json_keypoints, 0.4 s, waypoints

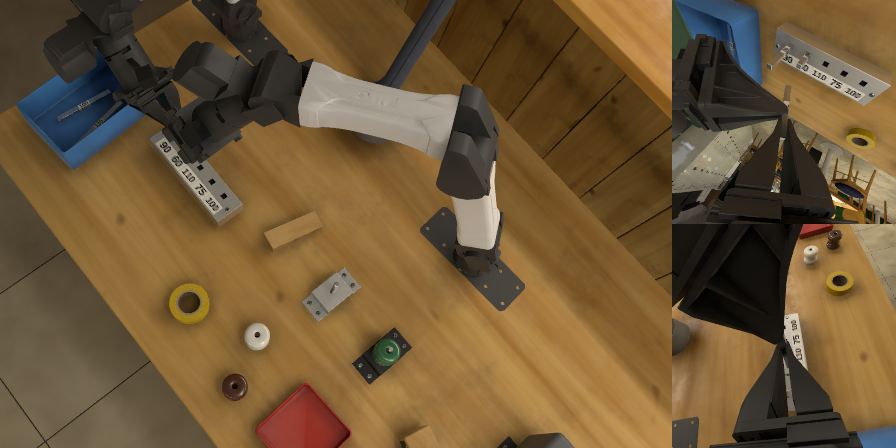R 315 -143 146, 3 78 -63, 100 -5 -1, 7. L 308 -125 163, 47 -38 -80, 6 91 -40, 7. Camera 561 275 1150, -30 -15 -94, -71 69 12
{"right": {"points": [310.6, -236.2, 221.2, 301.4, -142.3, 145.9, 328.1, -143.6, 145.8]}, "left": {"points": [251.7, -79.5, 258.7, 309.0, -112.4, 157.6, 307.5, -137.2, 168.4]}}

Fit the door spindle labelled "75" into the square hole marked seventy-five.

{"right": {"points": [310.7, -236.2, 221.2, 291.9, -141.8, 146.0, 337.6, -144.1, 145.7]}, "left": {"points": [251.6, -79.5, 258.7, 308.8, -115.6, 159.0, 307.7, -133.9, 167.0]}}
